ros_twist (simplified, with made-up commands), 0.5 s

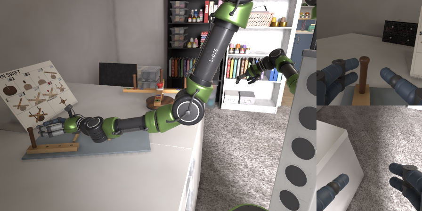R 482 -329 146, 68 -18 -71, -26 -97 0, 59, tips 0 -39 145, 12 37 146, -12 37 146. L 518 740 111, 43 90 -6, 90 -43 0, 32, tips 0 25 145, 12 -24 147, -12 -24 146. Base. Camera -390 728 511, 81 -45 -37, -49 -87 -1

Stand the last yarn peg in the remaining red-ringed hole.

right_twist: {linear: {x: 0.000, y: 0.000, z: 0.000}, angular: {x: 0.00, y: 0.00, z: 0.00}}
right_gripper: {position: 0.060}
right_thumb: {thumb_x: 0.000, thumb_y: 0.000, thumb_z: 0.000}
right_index: {index_x: 0.000, index_y: 0.000, index_z: 0.000}
right_middle: {middle_x: 0.000, middle_y: 0.000, middle_z: 0.000}
left_twist: {linear: {x: 0.001, y: 0.006, z: -0.001}, angular: {x: 0.01, y: 0.00, z: 0.01}}
left_gripper: {position: 0.032}
left_thumb: {thumb_x: 0.000, thumb_y: 0.000, thumb_z: 0.000}
left_index: {index_x: 0.000, index_y: 0.000, index_z: 0.000}
left_middle: {middle_x: 0.000, middle_y: 0.000, middle_z: 0.000}
cmd_vel: {linear: {x: 0.000, y: 0.000}, angular: {z: 0.000}}
